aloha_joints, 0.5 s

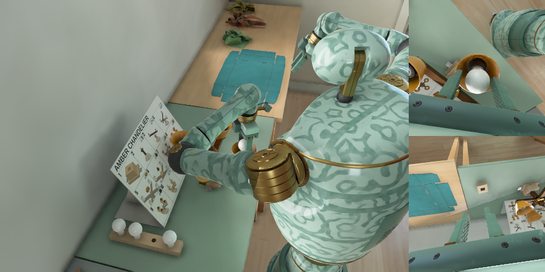R joints 97 80 -81 108 125 -84 9, 478 -367 326, 35 33 -88, -68 73 0, 31. L joints 70 14 -72 113 124 -141 -147, 363 16 206, 0 1 -100, -92 39 0, 58. Torso joints 359. Base. Camera -279 684 1047, 60 -46 -66, -63 -78 -3
[1.216, 0.245, -1.255, 1.965, 2.167, -2.463, -2.573, 0.52, 1.689, 1.394, -1.422, 1.885, 2.174, -1.470, 0.155, 0.28, 0.359, 0.000, 0.000, 0.000]

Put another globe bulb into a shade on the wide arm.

[1.413, 0.362, -1.261, 2.044, 2.344, -2.388, -2.336, 0.52, 1.688, 1.394, -1.423, 1.886, 2.172, -1.469, 0.157, 0.28, 0.359, 0.000, 0.000, 0.000]
